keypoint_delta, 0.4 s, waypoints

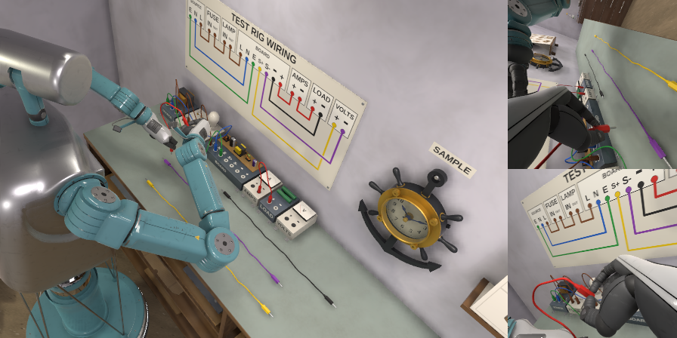R -104 885 982, -55 50 67, 75 -5 66, 1, tips 17 35 106, 19 56 108, 6 45 65. L -159 1008 1006, 36 87 34, -77 8 63, 0, tips 15 -35 124, 16 -56 125, 7 -45 63. Base. Camera 1136, 10 73 67, 99 -13 0

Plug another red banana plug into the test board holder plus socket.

R500499500503501503496501497t500503499i500497498m500500500 L500500500504499498497500503t501487495i502513495m500500500 B500497500
